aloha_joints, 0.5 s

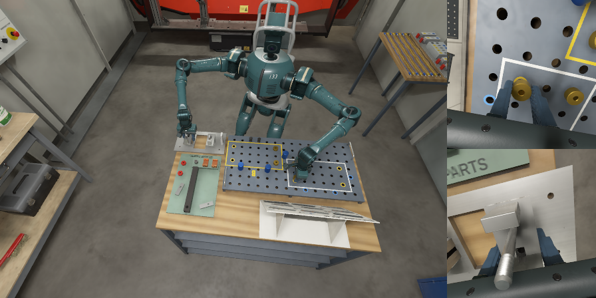R joints 103 46 -122 86 -79 69 13, 517 -294 854, 1 0 -100, 38 -93 0, 45. L joints 100 60 -108 87 -85 81 -42, 497 378 894, 0 0 -100, -93 -38 0, 29. Torso joints 348. Base. Camera 1129 314 1915, -49 -29 -82, -48 88 -3
[1.744, 1.048, -1.879, 1.516, -1.478, 1.416, -0.735, 0.26, 1.806, 0.805, -2.126, 1.501, -1.372, 1.199, 0.227, 0.41, 0.348, 0.000, 0.000, 0.000]

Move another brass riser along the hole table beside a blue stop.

[1.810, 0.842, -1.835, 1.566, -1.413, 1.489, -0.487, 0.00, 1.809, 0.802, -2.126, 1.501, -1.370, 1.207, 0.228, 0.32, 0.348, 0.000, 0.000, 0.000]
